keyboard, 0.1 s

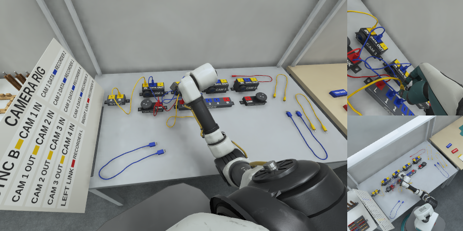R 98 499 530, 16 97 16, -27 -12 96, 0, tips 15 37 125, 16 58 126, 7 45 64, -10 43 57, -22 42 52. Base. Head -29 50. Camera 1403, 2 80 60, 100 -3 0

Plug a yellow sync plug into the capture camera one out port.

> a20 r1 w15 k2 e1 j6 x1 thumb 0 2 -1 index 0 -2 -1
